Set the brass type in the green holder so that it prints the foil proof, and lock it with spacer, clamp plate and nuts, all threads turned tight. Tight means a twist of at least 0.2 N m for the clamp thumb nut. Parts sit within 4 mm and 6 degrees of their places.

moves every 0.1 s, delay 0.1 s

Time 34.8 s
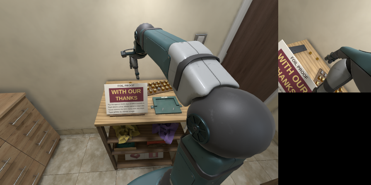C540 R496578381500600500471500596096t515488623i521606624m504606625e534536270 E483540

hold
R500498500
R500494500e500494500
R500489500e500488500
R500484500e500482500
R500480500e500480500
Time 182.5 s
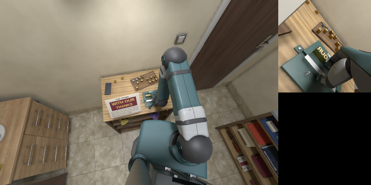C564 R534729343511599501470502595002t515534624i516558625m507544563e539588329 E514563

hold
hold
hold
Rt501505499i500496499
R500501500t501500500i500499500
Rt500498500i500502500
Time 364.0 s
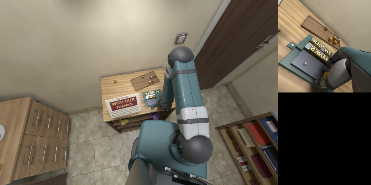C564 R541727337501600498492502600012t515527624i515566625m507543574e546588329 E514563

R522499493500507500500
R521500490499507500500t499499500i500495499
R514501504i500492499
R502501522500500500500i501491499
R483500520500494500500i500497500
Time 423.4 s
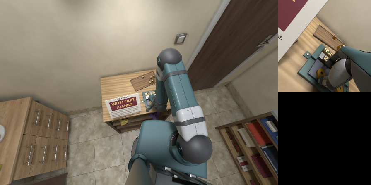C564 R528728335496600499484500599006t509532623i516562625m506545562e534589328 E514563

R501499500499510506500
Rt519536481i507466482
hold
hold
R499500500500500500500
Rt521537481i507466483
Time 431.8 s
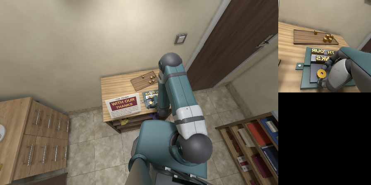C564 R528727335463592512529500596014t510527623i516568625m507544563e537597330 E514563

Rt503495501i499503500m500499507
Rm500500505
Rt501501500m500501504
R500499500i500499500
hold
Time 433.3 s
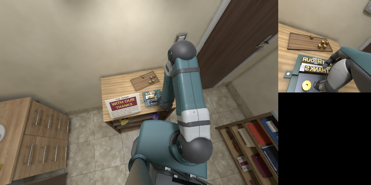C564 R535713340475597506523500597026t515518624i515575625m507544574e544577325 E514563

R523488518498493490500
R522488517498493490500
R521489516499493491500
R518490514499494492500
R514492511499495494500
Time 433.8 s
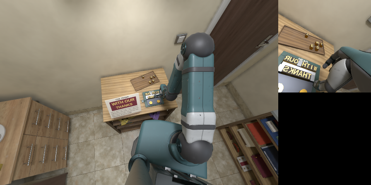C564 R547707349493600501510500600026t515518624i515575625m507544574e552566320 E514563

R511494508500497496500
R507496505500498497500
R504498502
hold
hold
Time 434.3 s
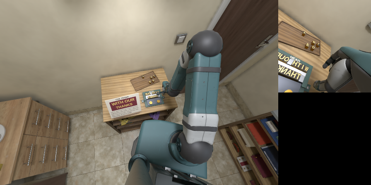C564 R552704353500600500504500600026t515518624i515575625m507544574e555563318 E514563

hold
R500500500
hold
hold
hold
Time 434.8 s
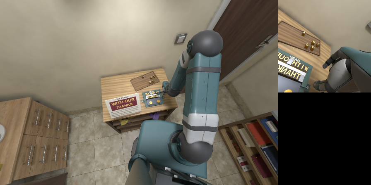C564 R552704353500600500504500600026t515518624i515575625m507544574e555563318 E514563

hold
hold
hold
hold
hold
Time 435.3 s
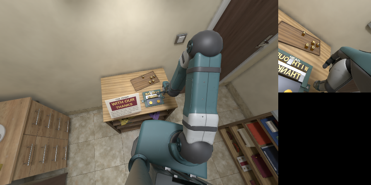C564 R552704353500600500504500600026t515518624i515575625m507544574e555563318 E514563

done
